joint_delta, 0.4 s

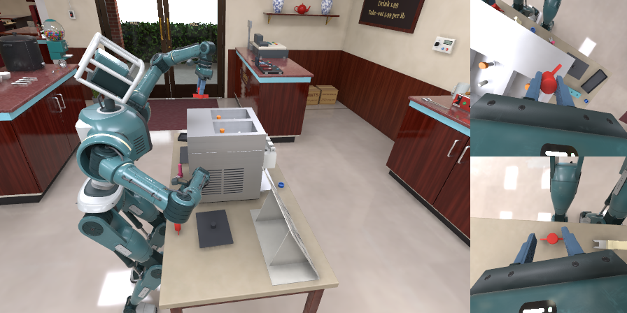R joints 72 35 -100 110 99 -94 -121, 259 -147 103, -55 -17 -82, -29 96 -1, 50. L joints 145 49 -118 86 134 -115 -124, 384 291 512, -20 -7 -98, -31 95 0, 27. Torso joints 364. Base. Camera 374 -1060 944, 13 85 -52, 99 -13 3

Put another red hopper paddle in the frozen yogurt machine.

R453518496472473561532500 L500500500500500500500473 B500500500
